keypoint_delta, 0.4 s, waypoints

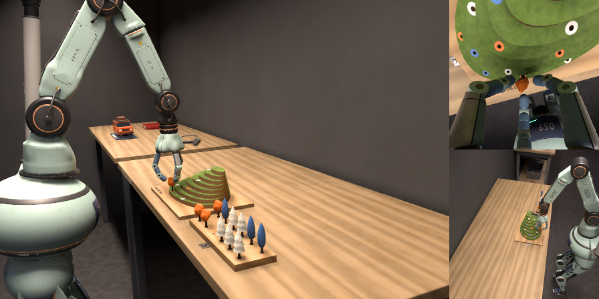R -190 334 1297, 0 100 1, -44 0 -90, 35, tips 0 -26 147, 22 13 147, -22 12 146. Base. Camera 397, -1 19 98, 100 4 0

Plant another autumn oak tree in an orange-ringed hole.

R522482444504501496499500499t500500500i500500500m500500500
